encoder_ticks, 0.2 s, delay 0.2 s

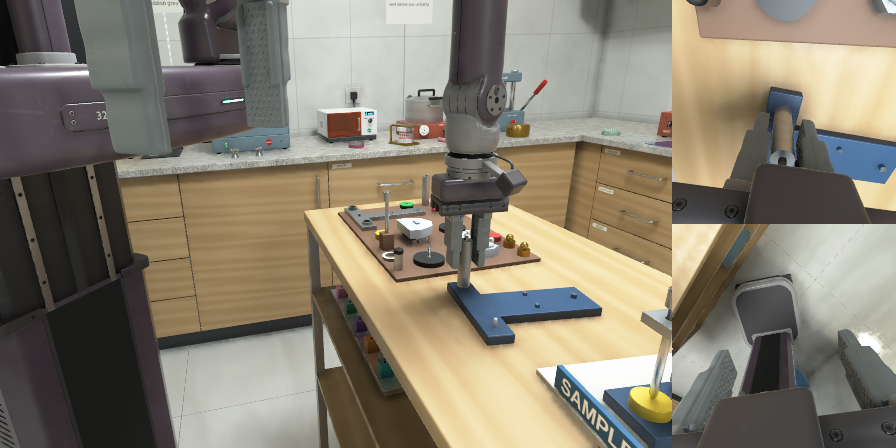R joints -8 7 7 136 0 30 8, 316 -152 1165, 0 0 -100, 0 -100 0, 94. L joints 13 63 -1 117 46 0 63, 391 266 923, 1 0 -100, 85 53 1, 27. Torso joints 880. Base. Camera 489 -351 1187, -42 85 -33, 90 44 -3
1954,2127,2128,3596,2048,2389,2142,94,2197,2768,2037,3380,2576,2048,2760,27,880,0,0,2048

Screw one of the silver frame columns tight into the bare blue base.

1955,2128,2128,3595,2048,2389,2142,94,2196,2804,1966,3416,2698,2046,2870,0,880,0,0,2048
